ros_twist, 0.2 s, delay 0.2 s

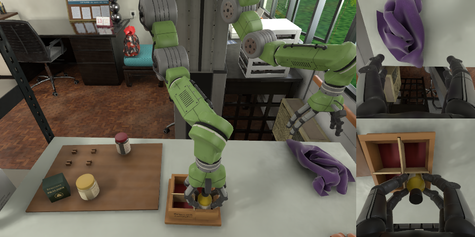R 611 6 75, -1 0 -100, -1 100 0, 29, tips 19 -22 146, 18 23 146, -18 23 146, -18 -23 146. L 364 385 135, 0 0 -100, 0 -100 0, 126, tips 18 74 147, 18 -74 147, -18 -74 147, -18 74 147. Base. Camera 977 -35 645, -79 -6 -61, -6 100 -2

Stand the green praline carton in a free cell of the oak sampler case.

right_twist: {linear: {x: 0.000, y: 0.001, z: 0.059}, angular: {x: 0.00, y: 0.00, z: 0.00}}
right_gripper: {position: 0.035}
right_thumb: {thumb_x: 0.000, thumb_y: 0.000, thumb_z: 0.000}
right_index: {index_x: 0.000, index_y: 0.000, index_z: 0.000}
right_middle: {middle_x: 0.000, middle_y: 0.000, middle_z: 0.000}
right_ring: {ring_x: 0.000, ring_y: 0.005, ring_z: 0.000}
left_twist: {linear: {x: 0.000, y: 0.000, z: 0.000}, angular: {x: 0.00, y: 0.00, z: 0.00}}
left_gripper: {position: 0.126}
left_thumb: {thumb_x: 0.000, thumb_y: 0.000, thumb_z: 0.000}
left_index: {index_x: 0.000, index_y: 0.000, index_z: 0.000}
left_middle: {middle_x: 0.000, middle_y: 0.000, middle_z: 0.000}
left_ring: {ring_x: 0.000, ring_y: 0.000, ring_z: 0.000}
cmd_vel: {linear: {x: 0.000, y: 0.000}, angular: {z: 0.00}}
